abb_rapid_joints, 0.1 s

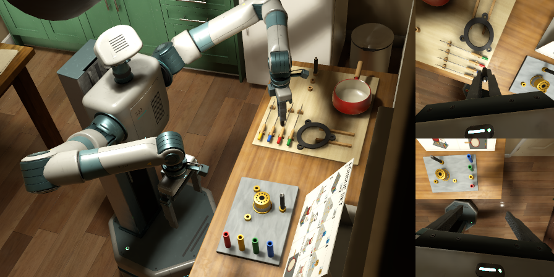R joints -24 133 42 105 130 -88 39, 502 -344 340, 0 0 -100, 0 -100 0, 128. L joints 115 46 -105 111 -73 87 101, 550 238 180, 0 1 -100, 62 -79 0, 15. Torso joints 622. Base. Camera 1125 -1001 1588, -41 54 -74, 87 48 -13
T_ROB_R: MoveAbsJ [-24.4,133.2,41.9,105.0,129.6,-88.3,39.1], vmax, fine, tool0;
T_ROB_R: g_MoveTo 128.0;
T_ROB_L: MoveAbsJ [115.5,45.5,-105.1,111.5,-72.8,87.1,101.1], vmax, fine, tool0;
T_ROB_L: g_MoveTo 15.4;
Set_torso [622.5];
Set_base [0.0,0.0,0.0];

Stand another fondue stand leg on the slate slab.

T_ROB_L: MoveAbsJ [115.0,36.2,-103.7,109.2,-71.0,85.0,107.7], vmax, fine, tool0;
T_ROB_L: g_MoveTo 0.4;
Set_base [0.0,0.1,0.0];
